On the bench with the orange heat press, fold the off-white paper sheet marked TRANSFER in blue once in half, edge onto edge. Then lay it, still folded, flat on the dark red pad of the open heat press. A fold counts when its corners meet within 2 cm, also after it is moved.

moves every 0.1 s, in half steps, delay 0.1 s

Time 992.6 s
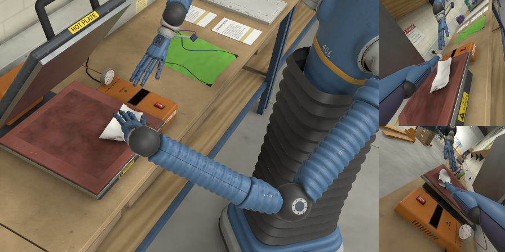C542 R500787629493599488449486415031t562620584i527660611m504672617r482663612e555699765 L484784529492597524525525407032t562380584i527339611m504328617r482338613e605778485

R493550546482500512500 L460488486500538500500
R493548544480500512500 L460486484498536500500
R494544542482500510500 L460488484498536500500
R499528527489500506500 L458488484500538498500
L462488485500536498500
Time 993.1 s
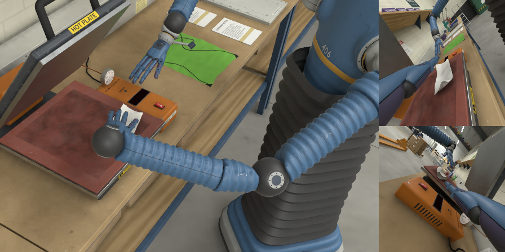C542 R497799640484595474452469418031t562620584i527660611m504672617r482663612e565711776 L472782525501597526491526404032t562380584i527339611m504328617r482338613e585760495

L478490490498522500500
R504496497
hold
hold
hold
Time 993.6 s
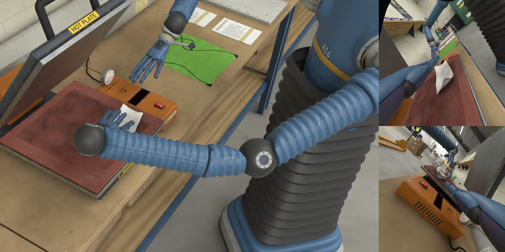C542 R498799640484595473452469418031t562620584i527660611m504672617r482663612e566711777 L469781524504597525481525405032t562380584i527339611m504328617r482338613e579753499

hold
L514506481510504498500
L524516460518506496500
L530522447522508495500e499486494
L530520449522508495500e493478495
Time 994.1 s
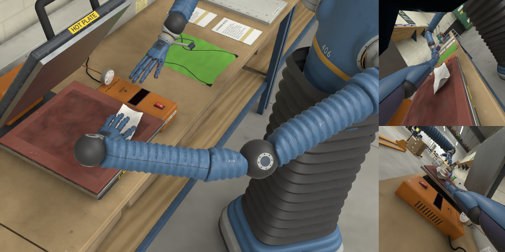C542 R497799640484595473452469418031t562620584i527660611m504672617r482663612e566711776 L472784520506594533479533408032t562380584i527339611m504328617r482338613e580753498

L529520453520508496500
L525524464516506497500
L516528478510504498500
L509530492
L504516499
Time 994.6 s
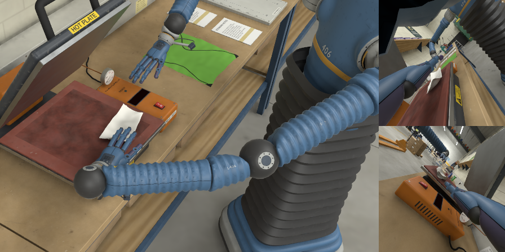C542 R497799640484595473452469418031t562620584i527660611m504672617r482663612e566711777 L477791511511588546475547415032t562380584i527339611m504328617r482338613e580751497

L504504499
L506496499
hold
hold
R516480501500502500500 L518476490496492499500e526512470
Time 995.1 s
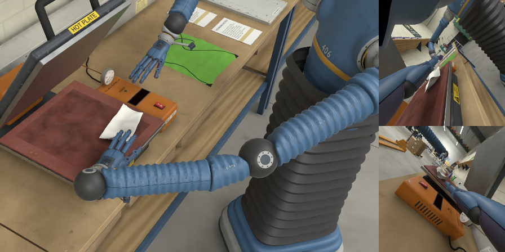C542 R497799640484595473452469418031t562620584i527660611m504672617r482663612e566711776 L477793510511589545475546415032t562380584i527339611m504328617r482338613e579751498

R531462504500504500500 L535458482490482500500e564534425
R542450504500506500500 L546448478490478502500e578532412
R546448503500506500500 L548444478490476502500e572524426
R542450506500506500500 L546444478490476502500
R540452508500506500500 L545446478490476502500
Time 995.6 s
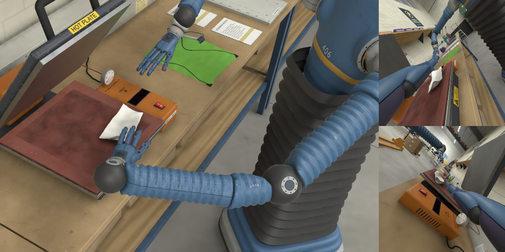C542 R506789641483595474448469420031t562620584i527660611m504672617r482663612e571711781 L486782505504593538490538408032t562380584i527339611m504328617r482338613e595758480

R540452506500506500500 L543446479490476502500
R540452504500506500500 L543450479490478502500
R529466502 L532464485494486501500
L515484493
R504496499 L502496500502498500500
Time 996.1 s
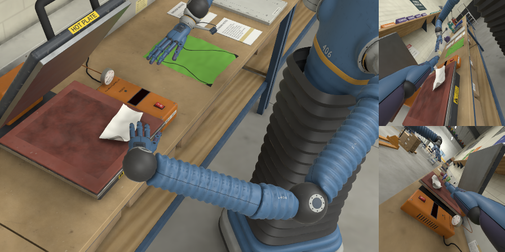C542 R514779642481595475445469423031t562620584i527660611m504672617r482663612e579710787 L495771501496595530506530405032t562380584i527339611m504328617r482338613e611760466

hold
hold
L506496499
hold
L505496497
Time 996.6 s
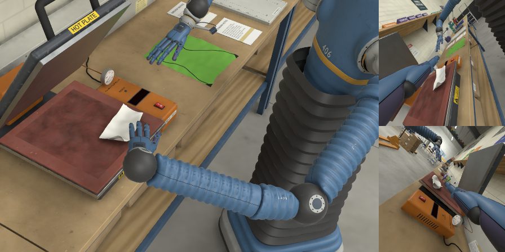C542 R514779642482595475445469423031t562620584i527660611m504672617r482663612e579710787 L494771501497595530507530405032t562380584i527339611m504328617r482338613e611760466

R504494499
L504496497
hold
hold
hold
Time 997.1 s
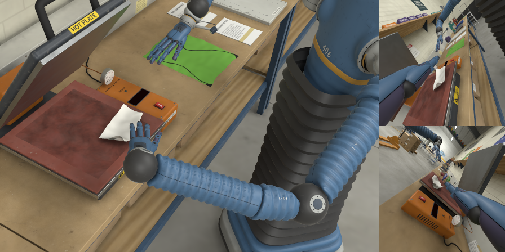C542 R514779643482595475445469423031t562620584i527660611m504672617r482663612e579710787 L495771500497595530507530405032t562380584i527339611m504328617r482338613e612760465

hold
hold
hold
hold
hold
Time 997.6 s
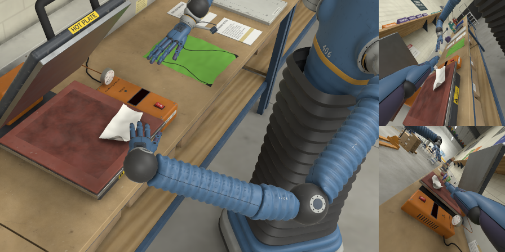C542 R514779643482595475445469423031t562620584i527660611m504672617r482663612e579710787 L495771500497595530507530405032t562380584i527339611m504328617r482338613e612760465

done
